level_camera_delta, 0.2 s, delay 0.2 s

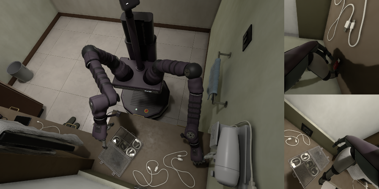R -282 852 149, 0 100 0, -20 0 -98, 82, tips 15 -25 137, 15 109 141, 6 35 80, -9 32 70, -22 32 63. L 270 1152 39, 56 80 -20, 34 0 94, 21, tips 15 -16 139, 15 -68 141, 6 -35 80, -9 -32 70, -22 -32 63. Camera 1176, -10 90 42, 99 11 0

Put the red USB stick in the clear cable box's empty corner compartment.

R500500500500500500499t500500500i500500500m500500500r500500500l500500500 L501512499500500500501t500501500i500500500m500500500r500500500l500500500
